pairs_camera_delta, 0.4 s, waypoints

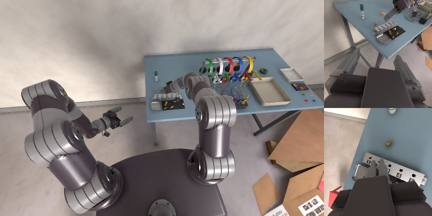R 19 -125 969, -48 12 87, 79 -39 48, 10. L -226 34 795, 58 -33 74, 75 57 -33, 94. Camera 838, 0 -54 -84

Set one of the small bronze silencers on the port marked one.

R: position x=-5 y=-19 z=+14 rotation rx=+9.3 ry=-0.9 rz=-35.8 grip=+5 | L: position x=+0 y=+0 z=+0
